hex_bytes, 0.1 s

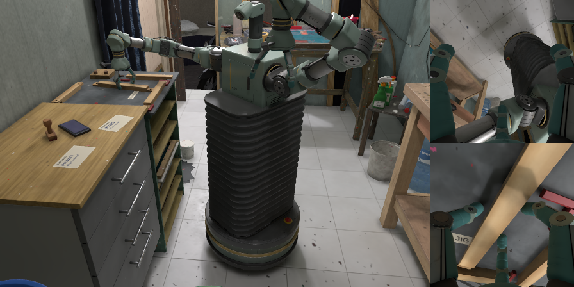R -505 659 1761, 0 100 0, 31 0 95, 64, tips 0 -40 147, 35 20 147, -35 20 147. L 195 388 1088, 0 100 0, -99 0 15, 142, tips 0 82 147, 71 -41 147, -71 -41 147. Base. Camera 1599, -1 51 86, 100 2 0

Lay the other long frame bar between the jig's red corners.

800800800800800800B6180080D800800800800800800800800800800800800800000800800800800800800800800800800800800
